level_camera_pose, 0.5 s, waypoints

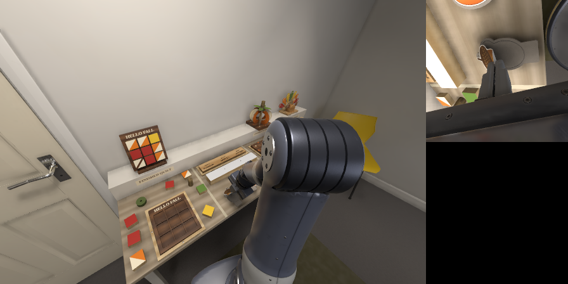R 101 607 418, -19 94 29, 52 35 -78, 0. Base. Camera 664, 0 59 81, 100 0 0
R525652354481594529552535422000 B500500500

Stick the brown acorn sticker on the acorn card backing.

R526653354494599511554512417000
